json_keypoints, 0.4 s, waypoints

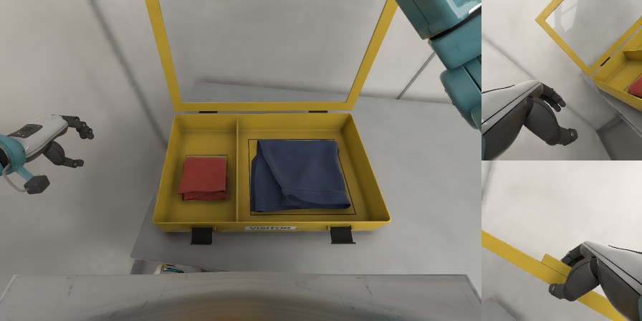R 693 -71 441, 40 34 -85, 91 0 42, 28, tips 15 25 124, 21 69 126, 4 69 126. L 402 359 203, 27 -2 -96, -96 7 -27, 50, tips 15 -14 124, 21 -79 125, 4 -79 126. Base. Head 0 58. Camera 119 0 602, 53 0 -85, 0 -100 0
{"right": {"points": [645.5, -112.3, 543.3, 671.3, -71.3, 430.9, 715.2, -71.4, 451.4], "thumb": [14.8, 25.2, 124.4], "index": [21.0, 68.8, 125.7], "middle": [4.0, 68.5, 125.5]}, "left": {"points": [370.5, 361.0, 318.2, 368.9, 361.5, 193.3, 435.9, 356.8, 211.9], "thumb": [14.8, -14.4, 124.1], "index": [20.9, -79.2, 125.3], "middle": [4.3, -79.0, 125.5]}, "base": [0.0, 0.0, 0.000], "head": [-0.001, 1.012]}

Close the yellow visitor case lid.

{"right": {"points": [645.5, -112.3, 543.1, 671.4, -71.3, 430.7, 715.1, -71.4, 451.1], "thumb": [14.9, 25.3, 124.7], "index": [21.0, 67.3, 125.6], "middle": [4.0, 67.6, 124.7]}, "left": {"points": [370.4, 360.9, 318.3, 368.7, 361.5, 193.3, 435.9, 356.7, 211.9], "thumb": [14.8, -14.3, 124.1], "middle": [4.3, -79.1, 125.5]}, "base": [-3.6, 0.0, 0.000]}
